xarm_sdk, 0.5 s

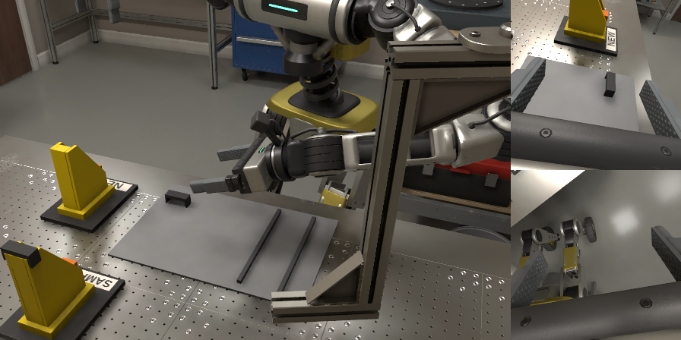R 345 -313 1119, 0 0 -100, 0 -100 0, 110. L 428 98 935, 32 -88 -34, -94 -34 0, 100. Base. Camera 959 661 1422, -64 -55 -53, -66 75 0
right.set_servo_cartesian([344.8, -312.9, 1119.3, -179.9, 0.0, 0.0])
right.set_gripper_position(850)
left.set_servo_cartesian([427.6, 97.9, 934.6, -179.7, -70.1, -70.1])
left.set_gripper_position(772)
base.move(0.0, 0.0, 0.0)

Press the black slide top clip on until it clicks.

right.set_servo_cartesian([344.8, -312.9, 1119.3, -180.0, 0.0, 0.0])
left.set_servo_cartesian([403.7, 145.3, 948.8, -179.8, -70.2, -70.4])
